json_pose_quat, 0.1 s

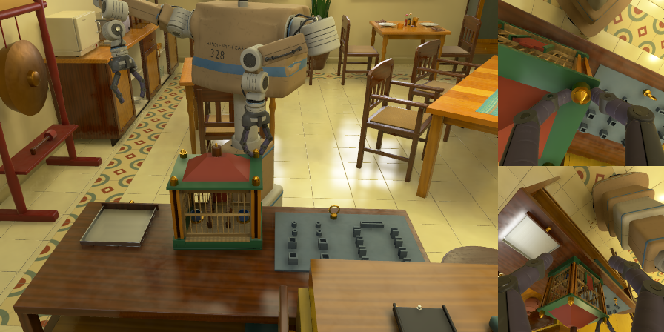R 325 -303 359, 6 24 -97, -96 26 0, 69, tips 0 -43 146, 0 42 147. L 329 215 249, 0 1 -100, -77 64 1, 18, tips 0 18 146, 0 -17 146. Base. Camera 1432 790 854, -78 -42 -47, -47 88 -1
{"right": {"position": [0.325, -0.303, 0.359], "rotation": [0.098, -0.603, 0.788, 0.075], "gripper": 0.069, "thumb": [0.000, -0.043, 0.146], "index": [0.000, 0.042, 0.147]}, "left": {"position": [0.329, 0.215, 0.249], "rotation": [0.001, -0.427, 0.904, 0.004], "gripper": 0.018, "thumb": [0.000, 0.018, 0.146], "index": [0.000, -0.017, 0.146]}, "base": [0.000, 0.000, 0.000]}

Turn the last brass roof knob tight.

{"right": {"index": [0.000, 0.043, 0.147]}, "left": {"position": [0.329, 0.214, 0.249], "rotation": [0.000, -0.199, 0.980, 0.000], "gripper": 0.004, "thumb": [0.000, 0.007, 0.142], "index": [0.000, -0.001, 0.140]}}
